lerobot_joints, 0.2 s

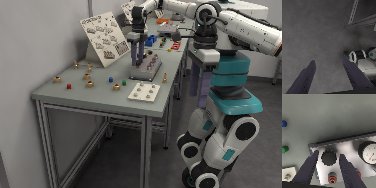R joints 102 55 -103 118 -85 84 104, 401 -231 938, 1 0 -100, -67 -74 0, 52. L joints 100 92 -78 126 103 -107 36, 300 400 1029, 0 0 -100, 0 -100 0, 68. Torso joints 363. Base. Camera 595 1098 1390, -15 -89 -43, -99 15 2
{"right_j1.pos": 102.2, "right_j2.pos": 55.3, "right_j3.pos": -102.6, "right_j4.pos": 117.8, "right_j5.pos": -85.3, "right_j6.pos": 84.3, "right_j7.pos": 103.7, "right_grip.pos": 41, "left_j1.pos": 99.9, "left_j2.pos": 92.3, "left_j3.pos": -78.3, "left_j4.pos": 126.1, "left_j5.pos": 102.8, "left_j6.pos": -107.3, "left_j7.pos": 35.7, "left_grip.pos": 53, "t1.pos": 363.2, "forward.pos": 0.0, "left.pos": 0.0, "turn_left.pos": 0.0}

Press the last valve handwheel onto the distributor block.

{"right_j1.pos": 104.0, "right_j2.pos": 55.7, "right_j3.pos": -101.1, "right_j4.pos": 117.6, "right_j5.pos": -83.1, "right_j6.pos": 86.6, "right_j7.pos": 103.2, "right_grip.pos": 43, "left_j1.pos": 99.9, "left_j2.pos": 92.4, "left_j3.pos": -78.3, "left_j4.pos": 126.2, "left_j5.pos": 102.8, "left_j6.pos": -107.2, "left_j7.pos": 35.7, "left_grip.pos": 53, "t1.pos": 363.3, "forward.pos": 0.0, "left.pos": 0.0, "turn_left.pos": 0.0}
